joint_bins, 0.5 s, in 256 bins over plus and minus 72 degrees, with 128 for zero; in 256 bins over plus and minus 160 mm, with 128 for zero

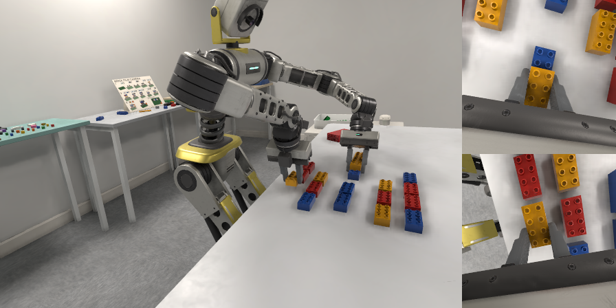R joints 92 62 -121 137 72 -50 -10, 279 -147 41, 2 34 -94, 100 -5 0, 31. L joints 69 34 -89 95 88 -58 -37, 435 31 20, -2 -47 -88, -100 5 0, 31. Torso joints 344. Base. Camera 476 -887 373, -45 84 -31, 89 45 -7

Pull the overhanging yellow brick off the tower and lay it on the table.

122 127 126 125 121 132 128 111 128 128 128 128 128 128 128 126 128 128 128 128
